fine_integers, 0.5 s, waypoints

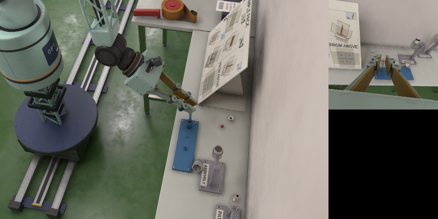R 805 -302 149, 80 -7 -60, -9 -100 0, 19. Camera 850 -1036 1172, -10 56 -82, 98 18 0
80518,-30239,14873,27726,-1213,13816,1854

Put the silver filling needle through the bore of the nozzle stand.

81976,-32427,19541,27719,-1226,13805,942
